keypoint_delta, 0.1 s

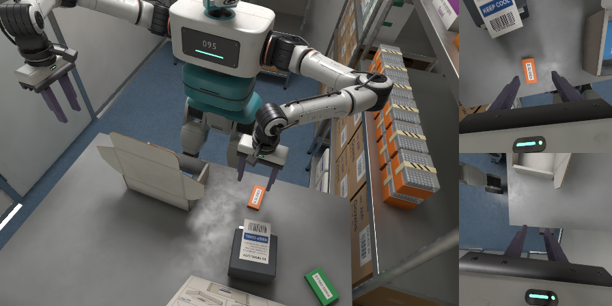R -420 549 582, 0 100 0, -34 0 -94, 43. L 128 687 465, -1 100 0, -94 0 34, 81. Base. Camera 786, 6 77 64, 100 -7 0

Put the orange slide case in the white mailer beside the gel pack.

R500500500 L515523498502501499502499499 B500500500
